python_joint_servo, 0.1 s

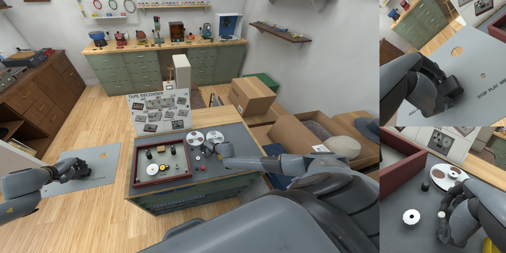R joints 12 61 -63 93 -3 -19 95, 491 -250 8, 1 30 -95, 100 -4 0, 2, tips 17 32 107, 25 56 109, 6 44 66, -13 42 59. L joints 57 93 -104 109 14 -14 85, 516 383 155, -1 0 -100, -99 14 1, 29, tips 17 -24 123, 26 -69 125, 6 -69 124, -15 -69 121. Torso joints 830. Base. Head -19 49. Camera 125 -26 752, 62 -22 -75, -33 -94 0
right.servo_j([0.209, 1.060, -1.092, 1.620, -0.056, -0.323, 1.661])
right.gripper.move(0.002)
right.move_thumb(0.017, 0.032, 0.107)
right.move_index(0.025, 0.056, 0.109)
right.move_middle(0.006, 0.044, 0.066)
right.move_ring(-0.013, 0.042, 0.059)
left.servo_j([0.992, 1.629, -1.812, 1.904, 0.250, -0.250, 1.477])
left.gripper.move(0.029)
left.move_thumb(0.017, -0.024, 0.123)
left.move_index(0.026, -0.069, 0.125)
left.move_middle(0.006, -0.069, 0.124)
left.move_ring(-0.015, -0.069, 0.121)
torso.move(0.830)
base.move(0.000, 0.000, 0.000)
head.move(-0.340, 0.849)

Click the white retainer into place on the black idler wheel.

right.servo_j([0.206, 1.066, -1.090, 1.628, -0.053, -0.324, 1.660])
right.gripper.move(0.000)
right.move_thumb(0.019, 0.035, 0.106)
right.move_index(0.025, 0.052, 0.107)
right.move_middle(0.006, 0.044, 0.067)
right.move_ring(-0.014, 0.042, 0.060)
left.servo_j([0.987, 1.635, -1.805, 1.910, 0.239, -0.252, 1.484])
left.gripper.move(0.014)
left.move_thumb(0.024, -0.073, 0.098)
left.move_index(0.022, -0.037, 0.112)
left.move_middle(0.006, -0.051, 0.117)
left.move_ring(-0.017, -0.063, 0.119)
